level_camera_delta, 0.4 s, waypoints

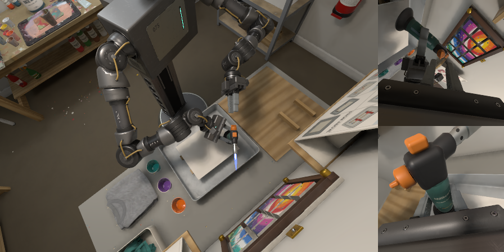R 95 743 236, 81 52 -27, -44 25 -86, 38. L 96 647 323, -4 26 -97, 46 -85 -25, 22. Base. Camera 915, -13 92 37, 99 14 0

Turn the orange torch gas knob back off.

R500500500500500500463 L500503489500500500500 B500500500
